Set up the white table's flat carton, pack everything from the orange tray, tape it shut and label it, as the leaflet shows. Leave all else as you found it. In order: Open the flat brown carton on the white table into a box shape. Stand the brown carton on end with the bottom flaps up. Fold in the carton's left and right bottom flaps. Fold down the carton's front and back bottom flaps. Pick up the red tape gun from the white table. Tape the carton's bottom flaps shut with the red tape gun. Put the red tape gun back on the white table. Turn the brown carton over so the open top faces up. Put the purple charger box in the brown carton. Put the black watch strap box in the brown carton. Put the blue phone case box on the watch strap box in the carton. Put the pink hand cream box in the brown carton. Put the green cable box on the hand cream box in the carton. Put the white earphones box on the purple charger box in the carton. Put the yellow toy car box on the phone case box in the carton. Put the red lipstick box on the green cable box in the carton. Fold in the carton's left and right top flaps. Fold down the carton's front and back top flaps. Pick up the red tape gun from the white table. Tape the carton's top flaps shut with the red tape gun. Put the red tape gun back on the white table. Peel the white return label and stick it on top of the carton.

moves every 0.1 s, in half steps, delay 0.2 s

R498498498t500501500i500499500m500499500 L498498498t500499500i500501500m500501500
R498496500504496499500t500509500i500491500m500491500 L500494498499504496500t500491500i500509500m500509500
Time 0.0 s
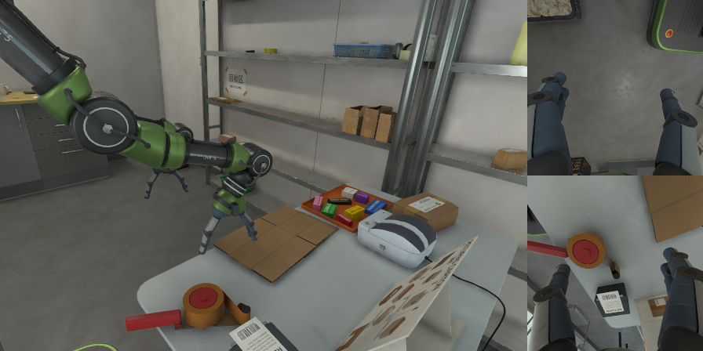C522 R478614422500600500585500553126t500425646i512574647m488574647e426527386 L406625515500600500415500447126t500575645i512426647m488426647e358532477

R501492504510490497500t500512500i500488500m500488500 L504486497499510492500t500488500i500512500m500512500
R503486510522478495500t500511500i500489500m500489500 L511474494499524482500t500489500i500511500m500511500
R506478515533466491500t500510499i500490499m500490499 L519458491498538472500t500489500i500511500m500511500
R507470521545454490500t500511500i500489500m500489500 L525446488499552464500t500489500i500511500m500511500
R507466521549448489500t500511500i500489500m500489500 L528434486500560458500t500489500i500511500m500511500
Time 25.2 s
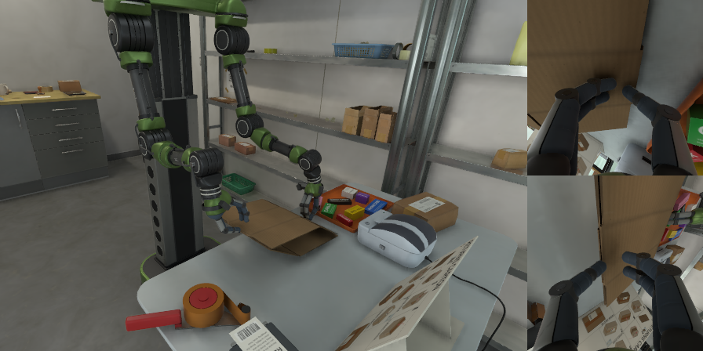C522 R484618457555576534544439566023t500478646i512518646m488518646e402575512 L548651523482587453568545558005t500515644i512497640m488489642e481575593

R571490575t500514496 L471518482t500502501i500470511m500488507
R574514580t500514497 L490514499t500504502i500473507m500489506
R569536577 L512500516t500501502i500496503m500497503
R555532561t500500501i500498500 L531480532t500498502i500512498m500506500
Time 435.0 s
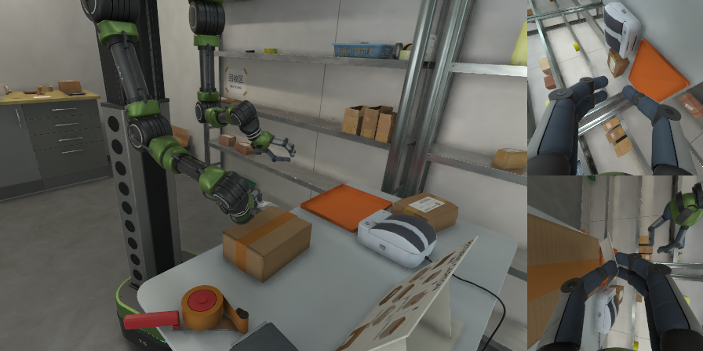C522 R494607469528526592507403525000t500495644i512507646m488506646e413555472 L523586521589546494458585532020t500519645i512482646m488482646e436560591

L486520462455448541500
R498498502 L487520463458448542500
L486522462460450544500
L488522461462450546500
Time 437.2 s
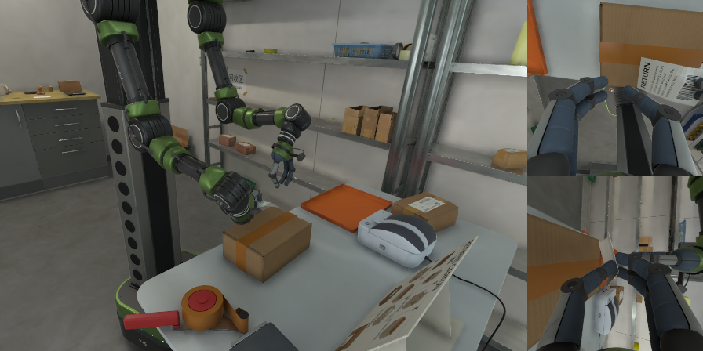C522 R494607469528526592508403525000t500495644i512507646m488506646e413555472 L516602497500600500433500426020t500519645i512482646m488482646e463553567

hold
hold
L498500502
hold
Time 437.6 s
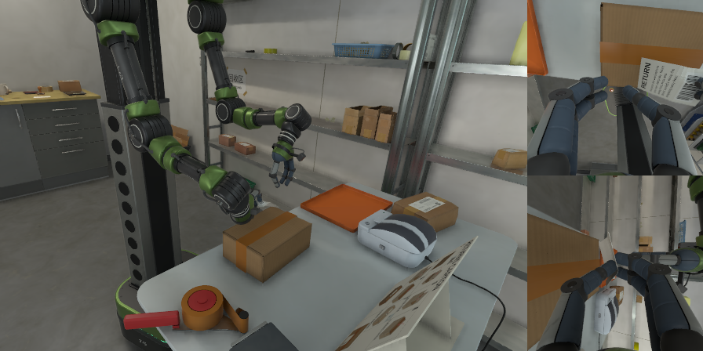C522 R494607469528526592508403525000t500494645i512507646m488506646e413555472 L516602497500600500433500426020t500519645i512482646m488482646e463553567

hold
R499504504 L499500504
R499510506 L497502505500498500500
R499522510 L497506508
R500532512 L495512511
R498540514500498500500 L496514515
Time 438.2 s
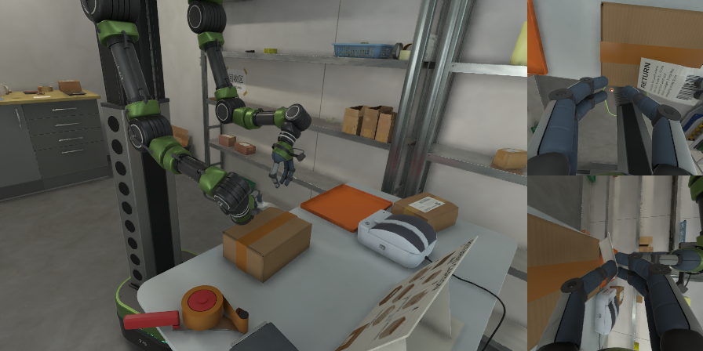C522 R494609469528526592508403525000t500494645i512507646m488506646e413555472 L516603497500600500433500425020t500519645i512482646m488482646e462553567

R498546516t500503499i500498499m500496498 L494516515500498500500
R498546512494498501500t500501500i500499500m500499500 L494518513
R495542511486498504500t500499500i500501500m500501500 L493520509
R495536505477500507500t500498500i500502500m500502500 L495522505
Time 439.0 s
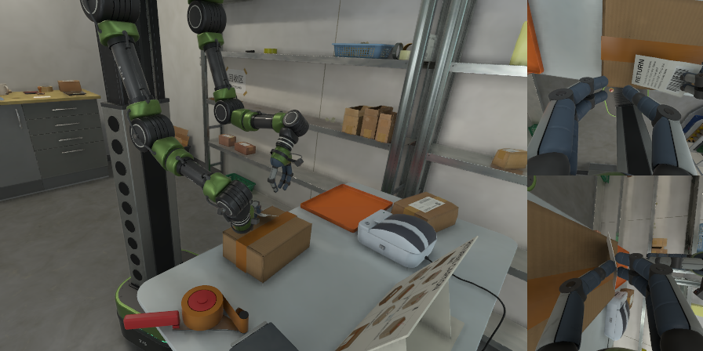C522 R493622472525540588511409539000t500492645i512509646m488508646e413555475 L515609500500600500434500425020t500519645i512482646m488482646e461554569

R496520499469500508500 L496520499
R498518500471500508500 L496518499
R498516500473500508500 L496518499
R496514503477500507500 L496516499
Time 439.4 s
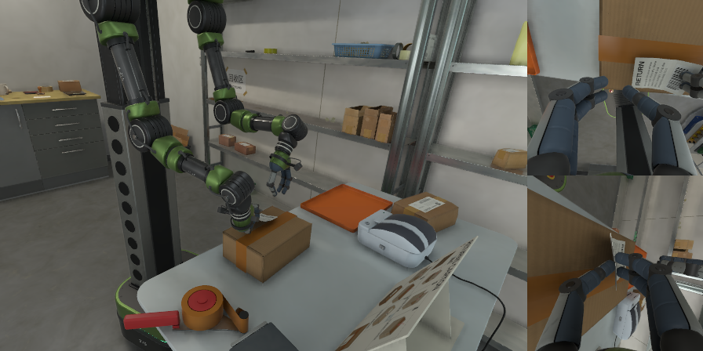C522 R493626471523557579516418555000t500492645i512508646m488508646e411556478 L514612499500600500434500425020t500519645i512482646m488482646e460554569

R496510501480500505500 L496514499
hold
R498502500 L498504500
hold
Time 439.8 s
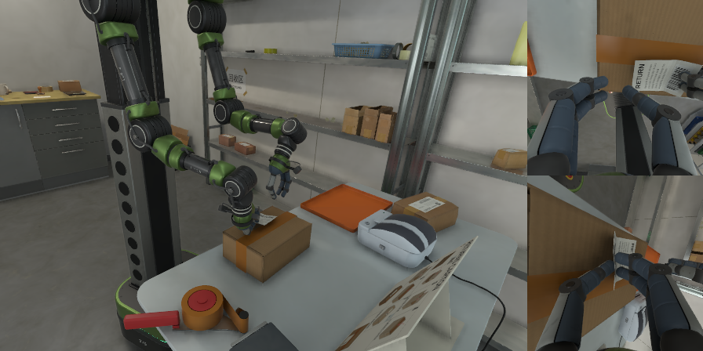C522 R493628471521566572518425564000t500492645i512508646m488508646e409557480 L514615499500600500434500425020t500519645i512482646m488482646e460554569

hold
Rt500500499
hold
L498498500
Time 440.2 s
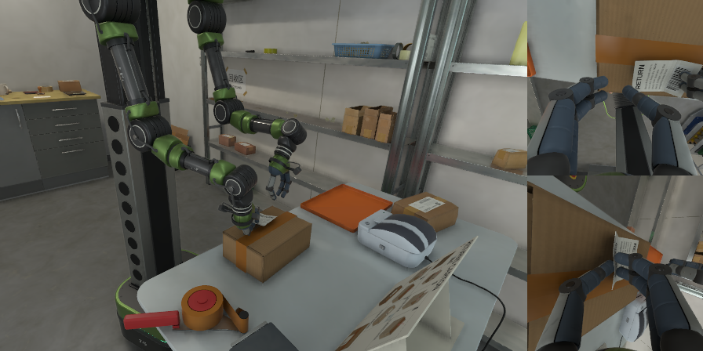C522 R493629471521567572518426564000t500492645i512508646m488508646e409557480 L514615499500600500434500425020t500519645i512482646m488482646e460554569

L493502497
L488506490
L479516479
Rt500500501 L469524468
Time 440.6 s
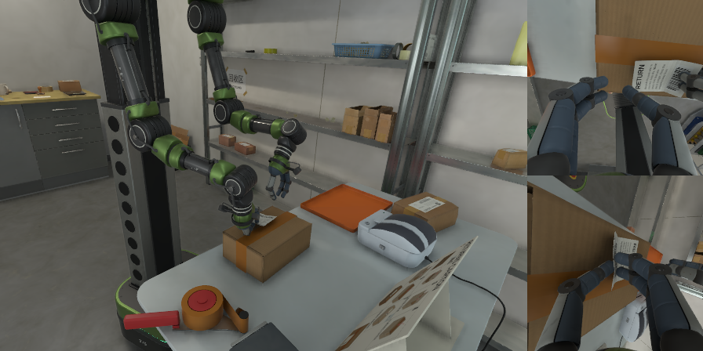C522 R492629471521567572518426564000t500492644i512508646m488508646e409557480 L513615498500600500434500425020t500519645i512482646m488482646e460554569

L462530459
L457534454
L459536455
L464536463
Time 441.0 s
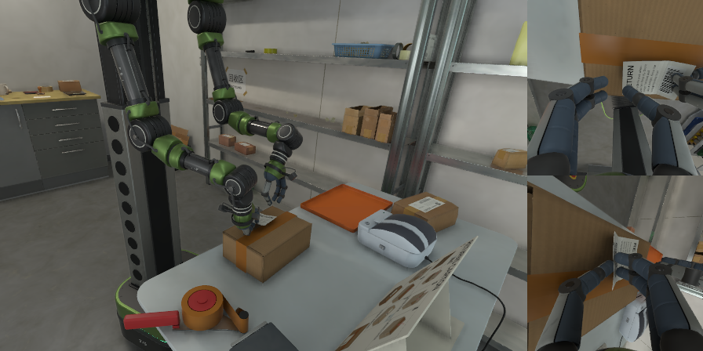C522 R492629471521567572518426564000t500492645i512508646m488508646e409557480 L508620492500600500434500425020t500519645i512482646m488482646e459554567

L476538475
L486538488
L493540497
Rt500497500i500503500m500503500 L498538502
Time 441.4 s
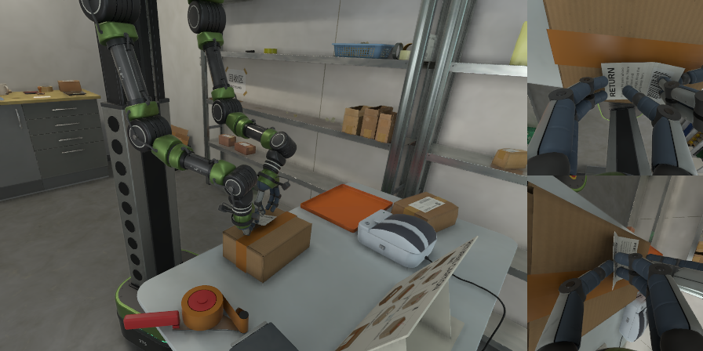C522 R492629471521567572518426564000t500492645i512508646m488508646e409557480 L504626487500600500434500425020t500519645i512482646m488482646e459553564

R501496504t500490500i500508500m500508500 L498528502
R501494506t500488501i500508501m500508501
R501492508t500489500
R501490508t500493500m500506502 L498506502t500499500i500501500m500501500
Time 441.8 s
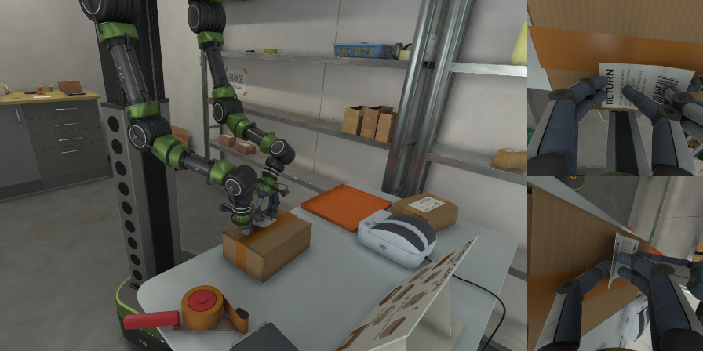C522 R493628471521567572518426564012t500484645i512514646m488512645e409557480 L504631487500600500434500425020t500519645i512482646m488482646e460553563

R501490508m500507501 Lt500496499i500503499m500504499
R499490506i500501500m500509502 Lt500493497i500506498m500506498
R498494502498500500500t500500499m500510502 Lt500494498
R496496499t500501500m500510502 L498504500t500498500i500503500m500503500
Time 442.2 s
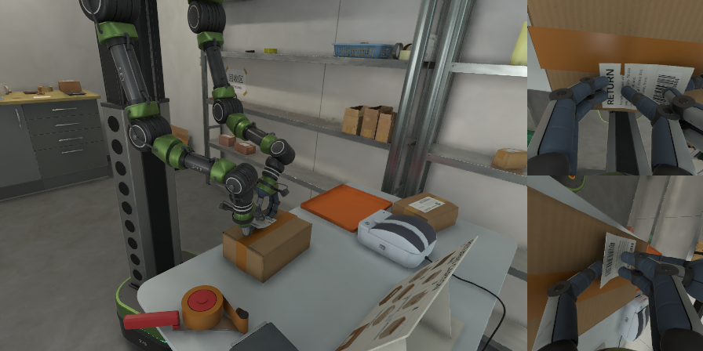C522 R493627471521567572518425564019t500477645i512516647m488512645e409557480 L504631487500600499434499425015t500516644i512483646m488484646e460553563

R495498491496500503500t500502500m500508502 Lt500508503i500495502m500494502
R492498483494500503500t500503501m500508502 Lt500510504i500493503m500492503
R491498477492500503500t500504500m500506502 Lt500512503i500492503m500491503
R490498473492500501500t500504500 Lt500510503i500493503
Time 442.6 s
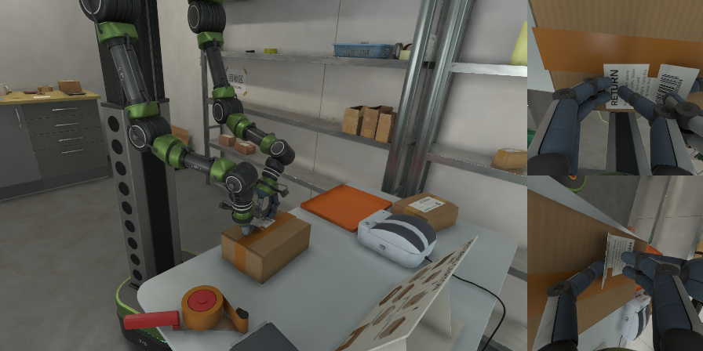C522 R492627470520568571519427565023t500478646i512517647m488519647e409557480 L504631487500600499434500425012t500514644i512486645m488485645e460553563

R492498471492500501500m500498500 Lt500508502i500496501
R492496471492500501500t500503500m500495499 Lt500506502i500497501
R492496471490500501500t500503499 Lt500503501m500499500
R492494471490500501500m500496499 Lt500499501i500501500m500502500
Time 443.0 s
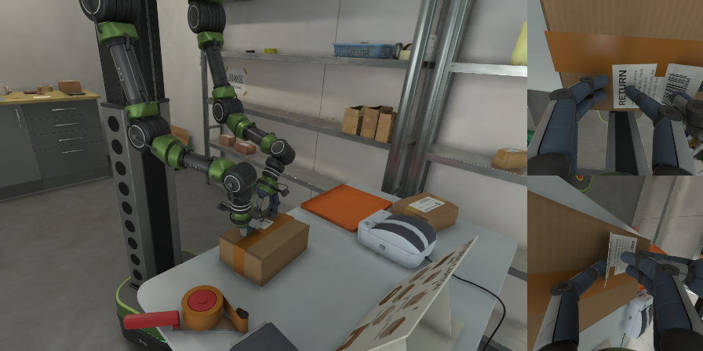C522 R491627466520571568520429568021t500481646i512517647m488521648e409557480 L504631486500600499434499425028t500525646i512480647m488480647e460553563

R492494473 Lt500495500i500502499
R493494477494500501500 Lt500493500
Lt500491499
Rt500503498 Lt500491499i500501500
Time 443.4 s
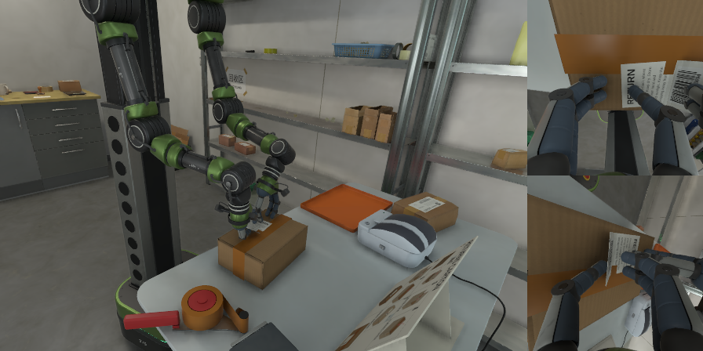C522 R490627463519573565520432570019t500481646i512517647m488517647e409557480 L504630486499600499434499425029t500527647i512481647m488481647e460553563

Lt500491498
R499494494498500500500 Lt500491498
hold
Lt500495499
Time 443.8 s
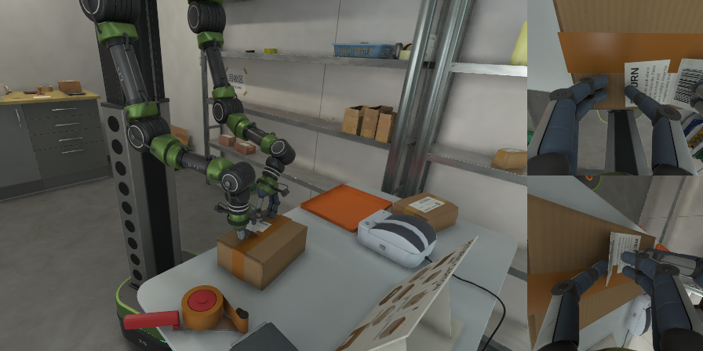C522 R490627462519574565521433571017t500483645i512517647m488517647e409557479 L504631486499600499434499425020t500519646i512482647m488482647e460553563

R500496498t500499500 Lm500499500
R500500500
R499500496t500498501 Lt500499500
R496498488 Lt500501500
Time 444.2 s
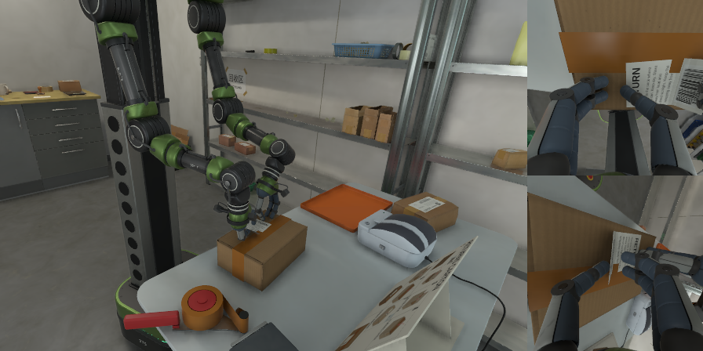C522 R490627461519574564521433571017t500483645i512517647m488517647e409557479 L504631487500600500434500425016t500516645i512482647m488483646e460553563

R495498478 Lm500498500
R492498473 Lt500502500
R494498469
R491498467 Lt500503501i500499500
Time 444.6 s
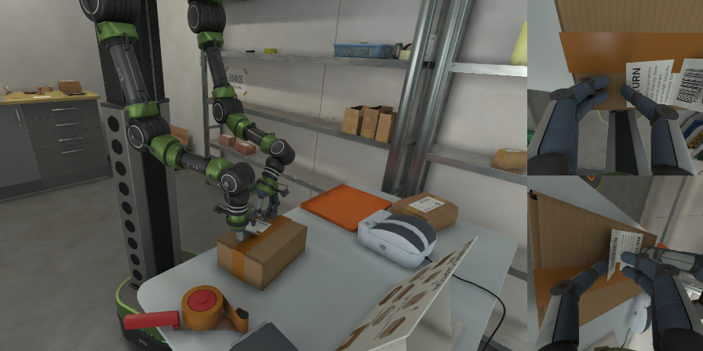C522 R489627458519574564521433571018t500482645i512517647m488517647e409557479 L504631487500600499434500425016t500516645i512483646m488483646e460553563

R491500467
R492500471 Lt500503501
R495500477 Lt500504502m500499501
R496498486 Li500498501
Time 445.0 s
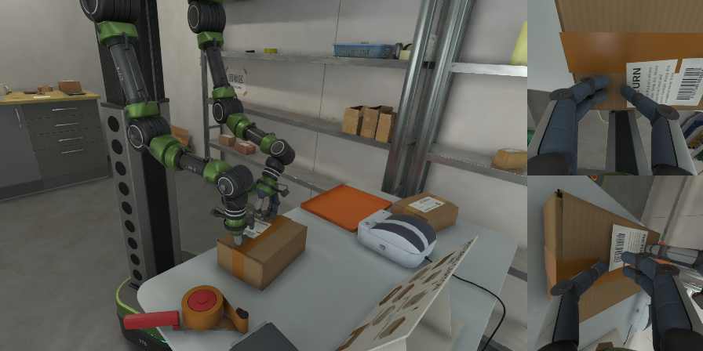C522 R488627453519574564521433571018t500482645i512517647m488517647e410556476 L504631487500600500434500425017t500516644i512483646m488482646e460553563

Lt500505502
R500498498 Li500499500m500498501
Lt500506502
hold
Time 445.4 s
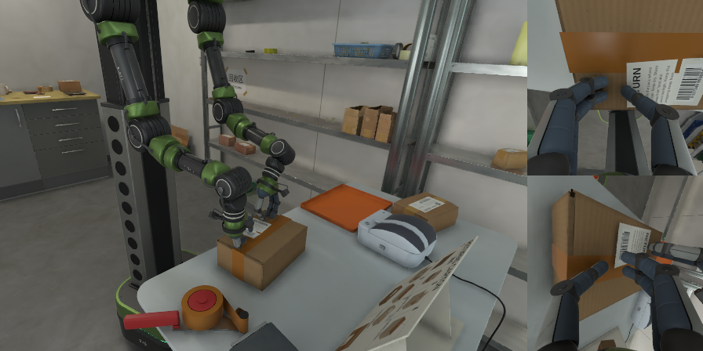C522 R488627451519574564521433571018t500482645i512517647m488517647e411556475 L504631487500600500434500425017t500517645i512482646m488482646e460553563

Lt500507502
Li500501500
R499498504 L494504501t500508502
R499496508498498500500 L491500495500498500500
R501490518494494501500 L488494486500494500500
R502486530492490503500 L482486474500490500500t500506502m500498501
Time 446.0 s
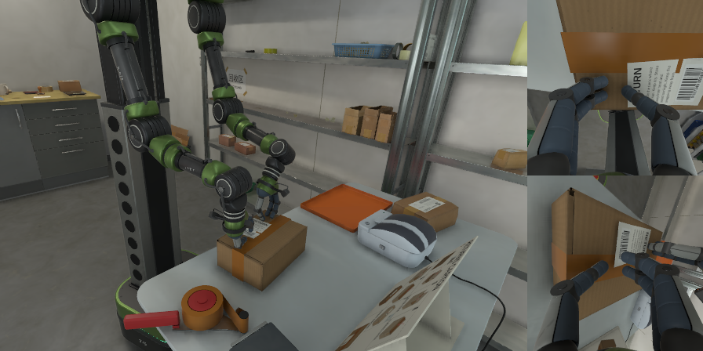C522 R488627451519574564521433572018t500482645i512517647m488517647e411556475 L504631487500600500435500424020t500519645i512482646m488482647e460553563

R502484542490488503500 L482476470502488500500m500501500
R503484550490488503500 L486464474500488500500t500499500
R506490556490490501500 L497456492t500496498
R508498559492494501500 L510452513500494500500t500495498
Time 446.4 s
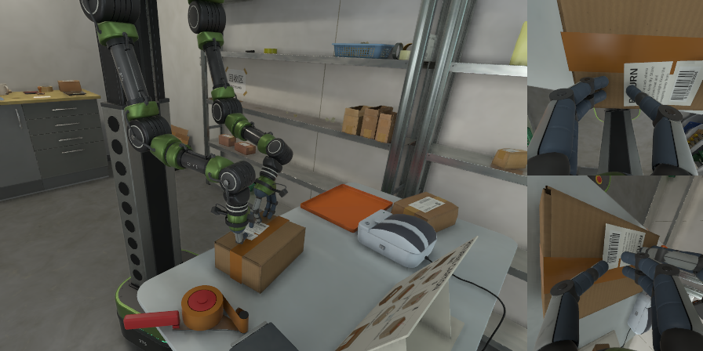C522 R488625456514578561517437576018t500482645i512517647m488517647e410557478 L501628482500600500439500421026t500524647i512482646m488481647e459553562

R510504559492498501500 L520452529t500496499
R508510557 L525452537
R506512546496500501500 L523456535500500500500
R504514530 L520460529
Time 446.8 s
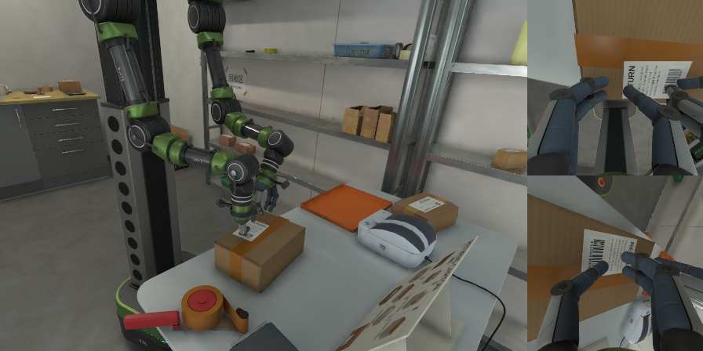C522 R490625465512581558516441579018t500482645i512517647m488517647e408557482 L504621485500600500441500419020t500519645i512482646m488482647e458554564

R502516516 L516464524
R501518508 L513466520
R501516506 L508472517
R499512504 L506478513
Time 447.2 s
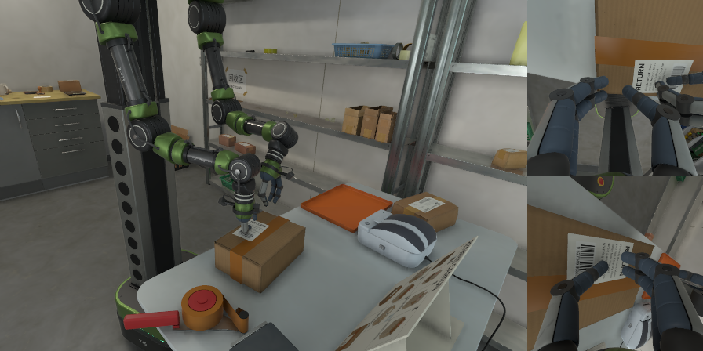C522 R490627468511581558516441579018t500482645i512517647m488517647e408558483 L506615489500600500441500419020t500519646i512482646m488482647e458554566

R499508504 L503486510
hold
L501496504
Rt500498501
